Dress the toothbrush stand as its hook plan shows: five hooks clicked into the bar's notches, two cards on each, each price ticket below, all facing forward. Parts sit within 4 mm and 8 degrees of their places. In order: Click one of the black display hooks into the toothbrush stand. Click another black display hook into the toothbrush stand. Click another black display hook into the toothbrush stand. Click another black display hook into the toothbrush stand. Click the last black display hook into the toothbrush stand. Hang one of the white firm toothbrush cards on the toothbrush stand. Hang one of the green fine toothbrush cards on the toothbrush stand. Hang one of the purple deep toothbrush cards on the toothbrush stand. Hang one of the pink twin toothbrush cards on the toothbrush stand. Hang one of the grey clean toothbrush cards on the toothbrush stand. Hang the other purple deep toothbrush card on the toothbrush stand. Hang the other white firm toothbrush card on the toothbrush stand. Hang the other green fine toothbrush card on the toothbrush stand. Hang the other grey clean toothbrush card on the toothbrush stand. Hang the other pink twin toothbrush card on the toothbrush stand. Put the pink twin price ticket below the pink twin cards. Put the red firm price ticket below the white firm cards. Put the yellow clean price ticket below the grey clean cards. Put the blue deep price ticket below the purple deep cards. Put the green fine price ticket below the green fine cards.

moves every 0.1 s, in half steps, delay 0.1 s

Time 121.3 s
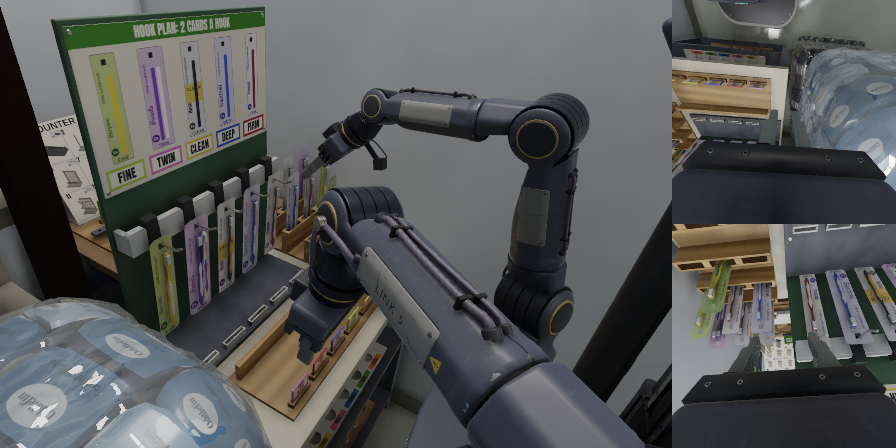C532 R494605475444577531451499413068e583549403 L499612344482598511450500413017e543558267

R474546580
R468550555
R471542533
R478528516
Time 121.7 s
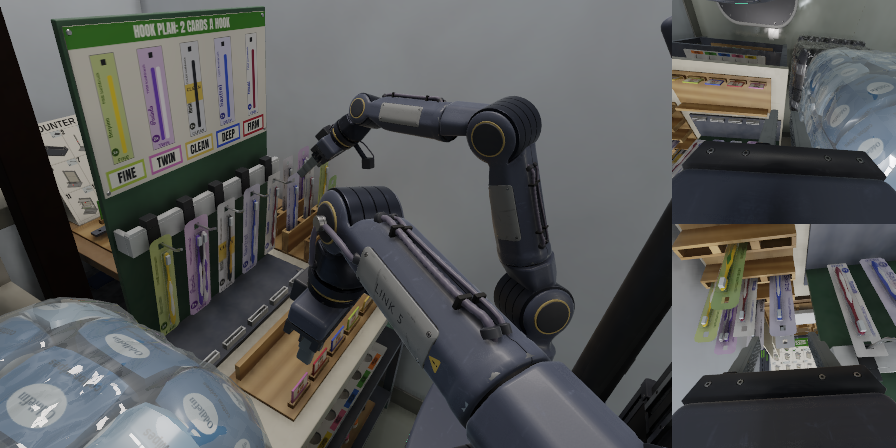C532 R490615492445577531450500413068e571555414 L499612344482598510450500413017e543558267

R487516505
hold
R500500498
hold
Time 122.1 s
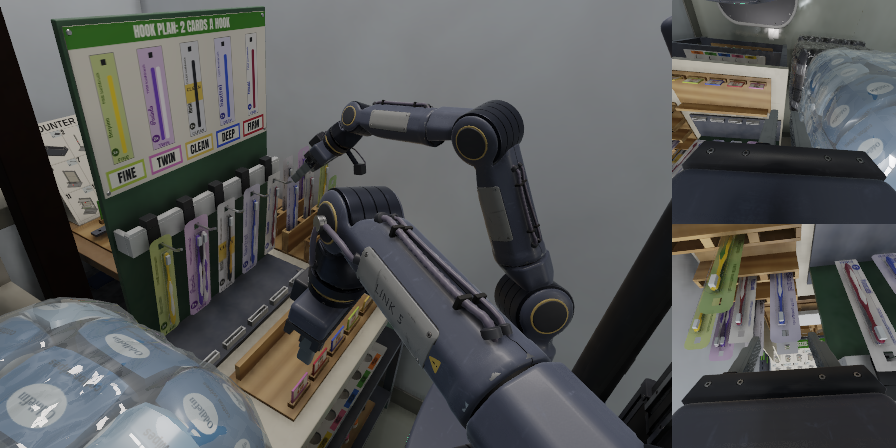C532 R486619494445577532450500413068e568557417 L499612344482598510450500414017e543558267

hold
hold
hold
R500498498
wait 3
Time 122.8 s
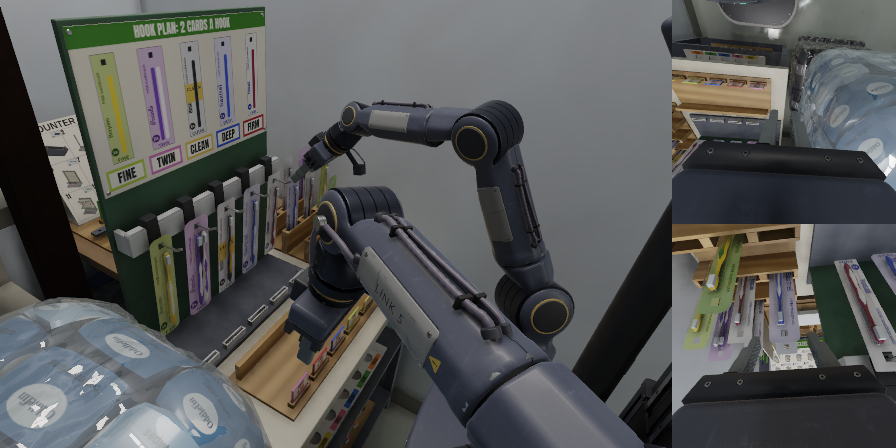C532 R486619494445577532450500413068e568557417 L499612344482598510450500413017e543558267

R494512503500500500496
R485524507
R479536512
R477536514502500502506
R479534512
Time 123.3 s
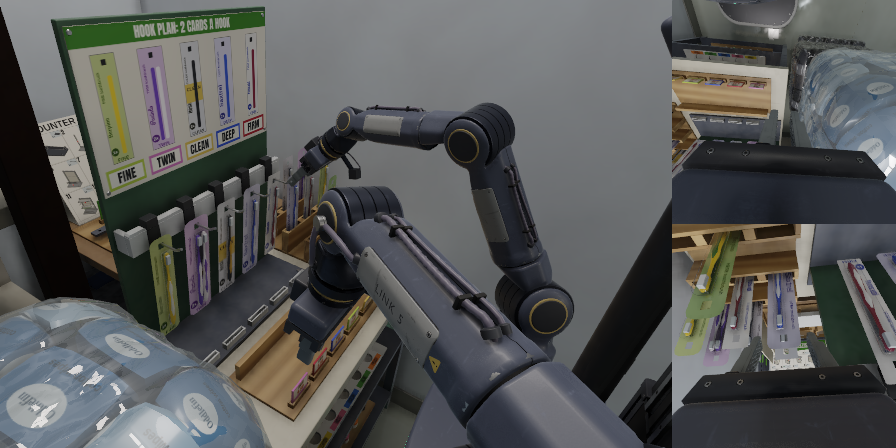C532 R483624495445577532450500413064e564559418 L499612344482598510450500413017e543558267

R483526508
R489514505
hold
hold
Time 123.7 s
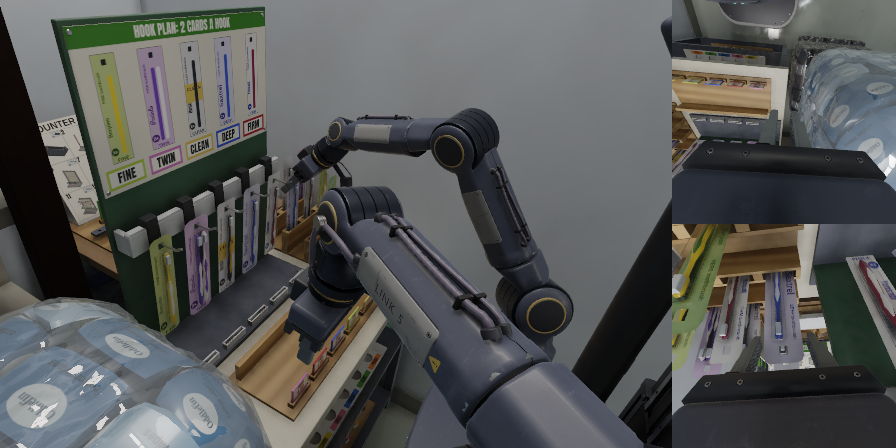C532 R479630498444577532450500413064e560562421 L499612344482598510450500413017e543558267

R502498498500500500482
hold
hold
hold
hold
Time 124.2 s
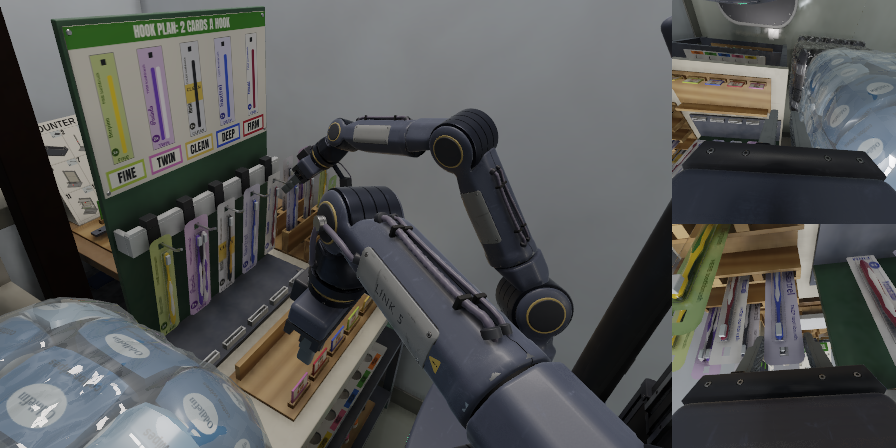C532 R479630498444577532450500413054e560562421 L499612344482598510450500413017e543558267

hold
R502494500500500500493
R502480500e497500494
R502460498e501496490
R502434498e505492488
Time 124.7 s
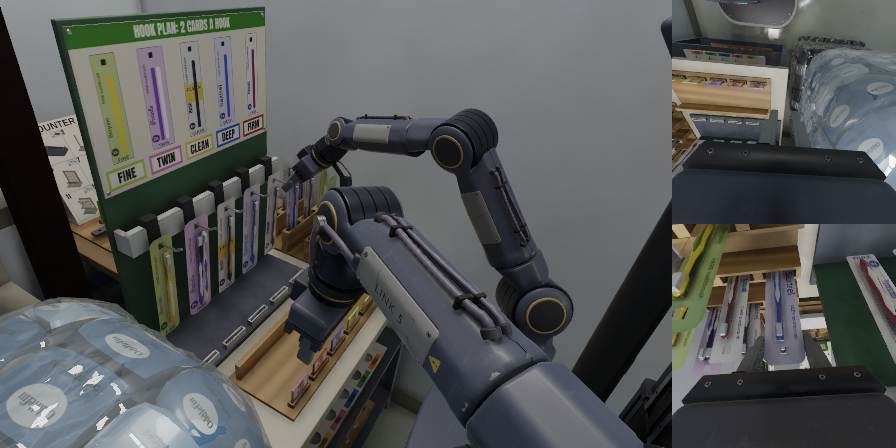C532 R479628498445577532450500413053e560562421 L499612344482598510450500413017e543558267

R504412498e511490489
R511400495e515486489
R523402488e525482486
R551432471e551466473
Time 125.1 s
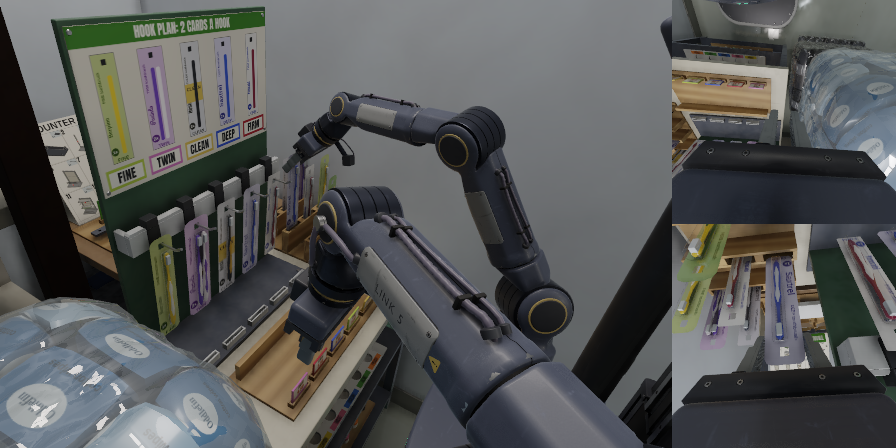C532 R480612497445577532450500413053e562560418 L499612344482598510450500413017e543558267

R579464454e580454460
R594486443e601450458
R590496439e602460462
R560504425e583472458
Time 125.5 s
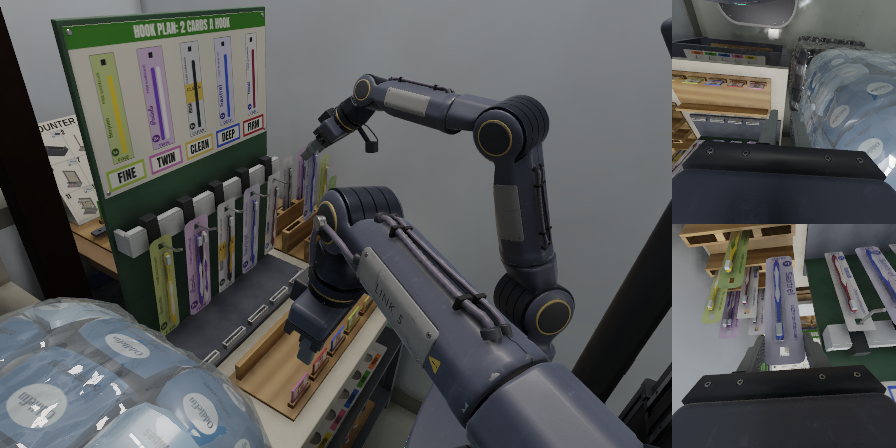C532 R493602489444576533450500413053e578552411 L499612344482598510450500413017e543558267

R521510412e553484453
R482512402e515492447
R457514405e485498446
R447516406e471502445
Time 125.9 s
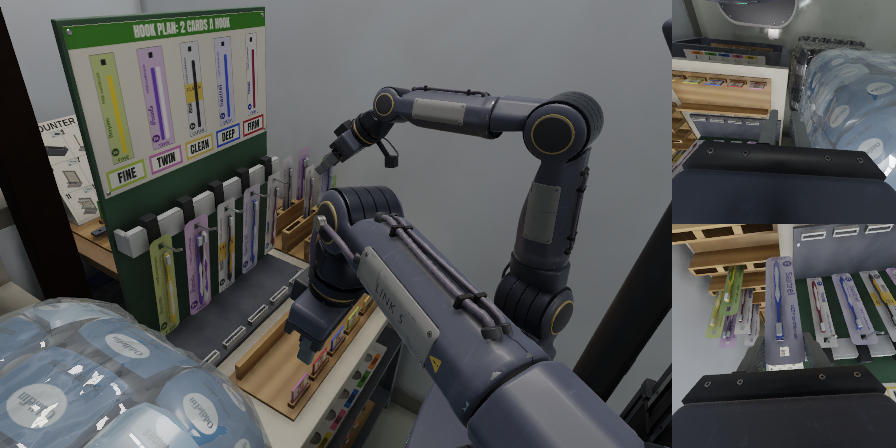C532 R499604472444576532450500413053e590547402 L499612344482598510450500413017e543558267

R445516406e467506443
R447514406498498498500e467510443
R447512408
R446514418
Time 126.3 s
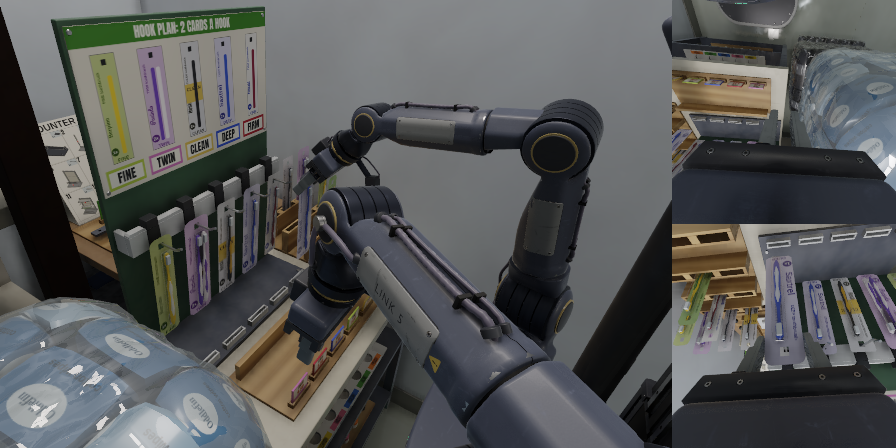C532 R488608453445577532450500413053e584548390 L499612344482598510450500413017e543558267

R446514436
R455510469
R466506499
R481502510
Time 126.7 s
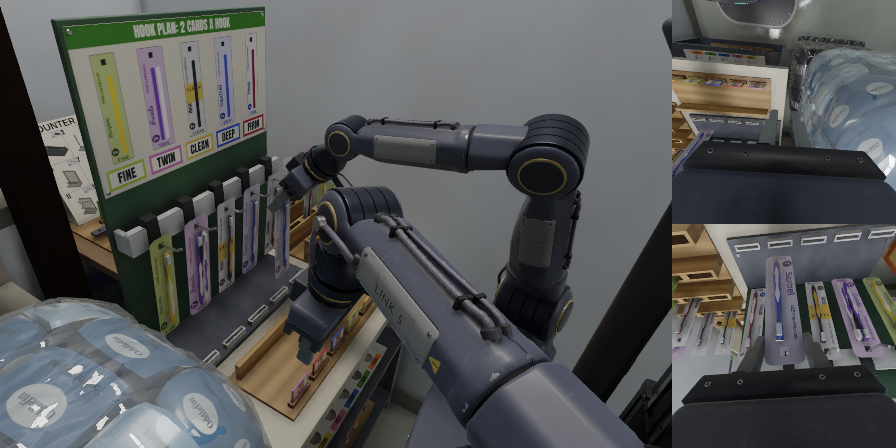C532 R477610439446578532450501413053e576552382 L499612344482598510450500413017e543558267

hold
hold
hold
hold
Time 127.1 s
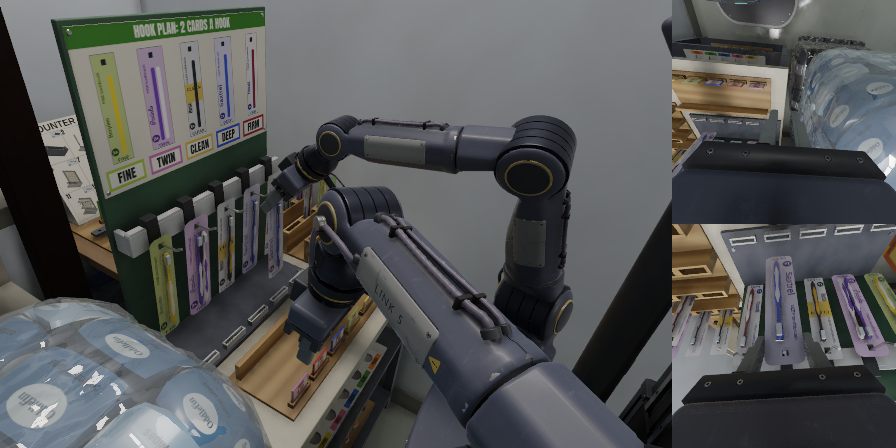C532 R474611441445578531451500413053e573553383 L499612344482598510450500413017e543558267

hold
hold
hold
R504498502
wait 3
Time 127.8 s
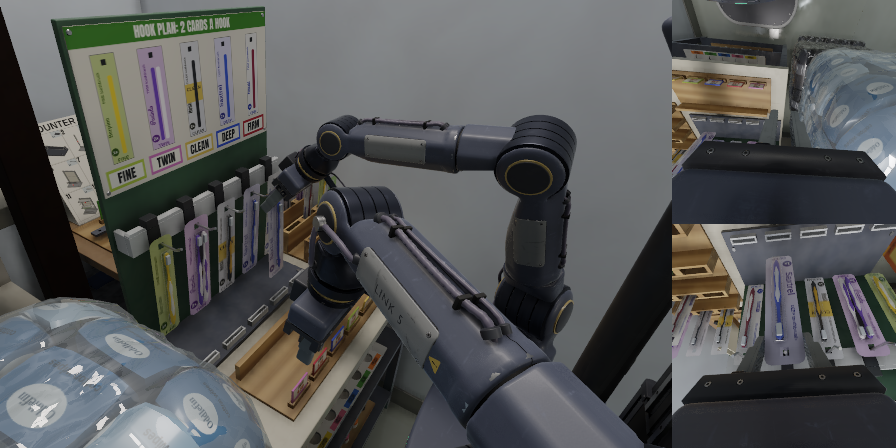C532 R474611441445578531451500413053e573553383 L499612344482598510450500413017e543558267

R493500505500502500500
R485504511
R481508514500502502500
R481510514
R479510512500500504500
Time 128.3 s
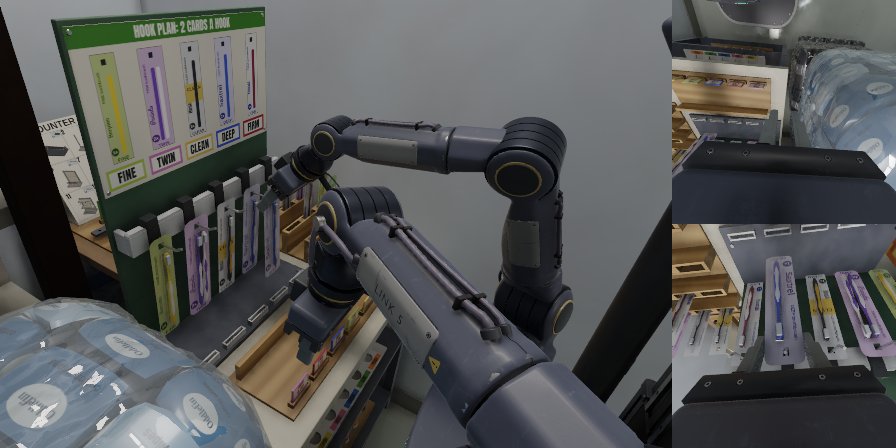C532 R471612443446578532449500414053e570554384 L499612344482598510450500413017e543558267

R479510512
R477506514501500506500
R479504512501500508500
R487502509
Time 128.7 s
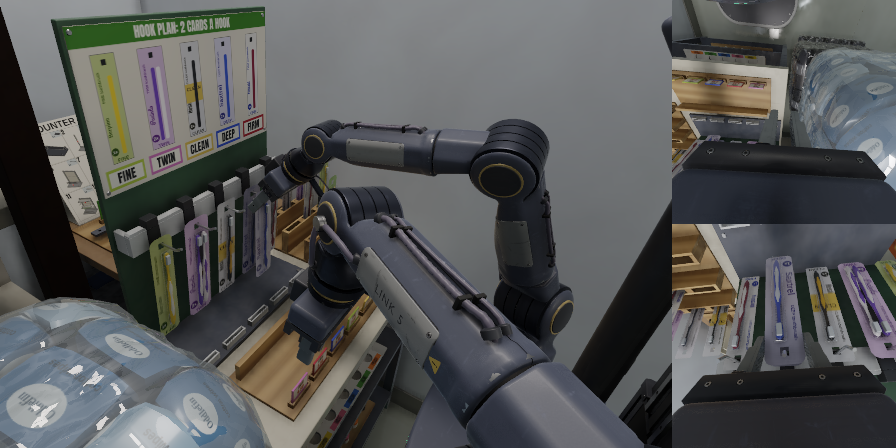C532 R466614445444576532449499414053e565556386 L499612344482598510450500413017e543558267

hold
hold
hold
R504498500500500500514
R502498500500500500512
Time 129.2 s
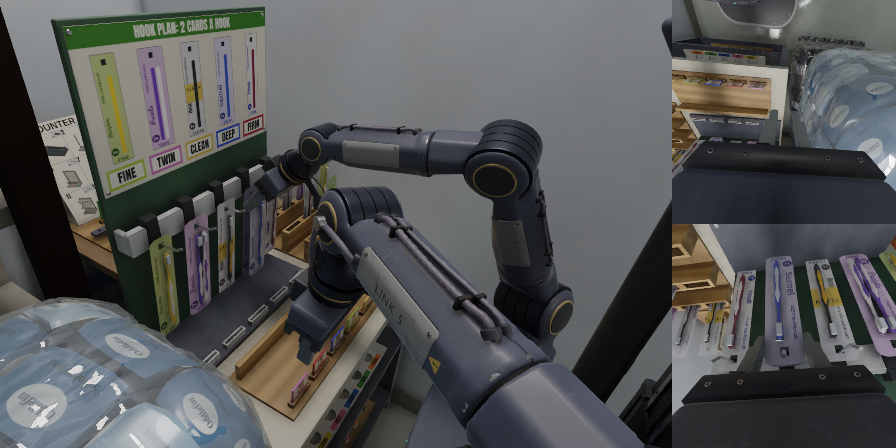C532 R464615446442575532449498414053e564556387 L499612344482598510450500413017e543558267

hold
hold
hold
hold
R511494495
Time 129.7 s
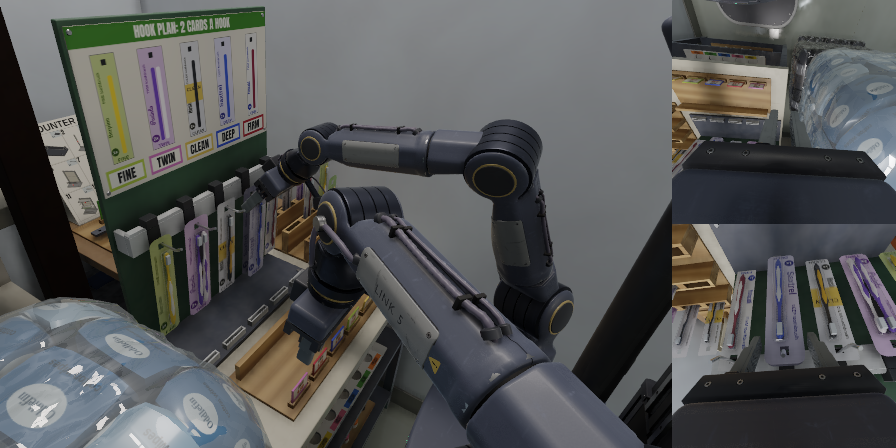C532 R464615446442575532449498414065e564556387 L499612344482598510450500413017e543558267

R523488488
R544474482500500502503
R562462482e560476482
R566450506500500500500
